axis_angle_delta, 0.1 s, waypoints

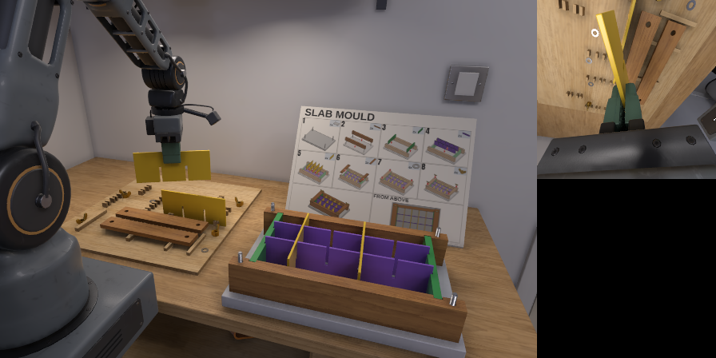R 487 42 180, 0 1 -100, -89 -45 -1, 3. Base. Camera -201 -400 463, 88 27 -39, 30 -96 1

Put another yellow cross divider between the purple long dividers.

position: -2.1 -7.7 0.4; rotation: -0.05 0.00 1.00 12.9; gripper: 0.0
base: 0.0 0.0 0.0
